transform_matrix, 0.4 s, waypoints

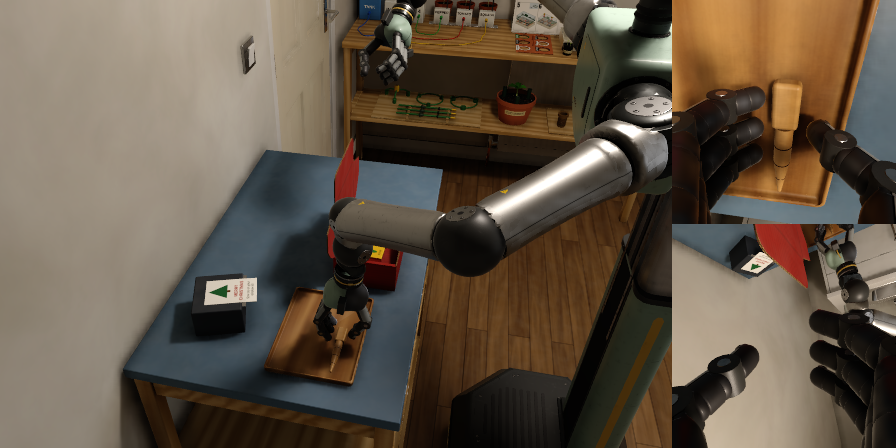R 573 -167 434, 26 77 -58, -91 40 12, 35, tips 0 -27 145, 23 26 146, 0 26 146, -23 26 146. L 554 295 43, 10 1 -99, -99 1 -10, 30, tips 0 25 145, 23 -22 147, 0 -22 147, -23 -22 146. Base. Camera 363 1121 977, 19 -77 -61, -97 -23 -1
right matrix: -0.324 -0.910 0.258 0.573 -0.493 0.396 0.775 -0.167 -0.807 0.124 -0.577 0.434; gripper: 0.035; thumb: 0.000 -0.027 0.145; index: 0.023 0.026 0.146; middle: 0.000 0.026 0.146; ring: -0.023 0.026 0.146
left matrix: -0.013 -0.995 0.100 0.554 -1.000 0.014 0.014 0.295 -0.016 -0.100 -0.995 0.043; gripper: 0.030; thumb: 0.000 0.025 0.145; index: 0.023 -0.022 0.147; middle: 0.000 -0.022 0.147; ring: -0.023 -0.022 0.146
base: 0.000 0.000 0.000

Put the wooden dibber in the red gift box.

right matrix: -0.583 -0.774 0.247 0.580 -0.340 0.509 0.791 -0.172 -0.738 0.377 -0.560 0.415; gripper: 0.036; thumb: 0.000 -0.028 0.145
left matrix: -0.011 -0.995 0.101 0.554 -1.000 0.013 0.012 0.295 -0.013 -0.101 -0.995 0.029; gripper: 0.017; thumb: 0.000 0.019 0.145; index: 0.023 -0.016 0.147; middle: 0.000 -0.016 0.147; ring: -0.023 -0.015 0.147
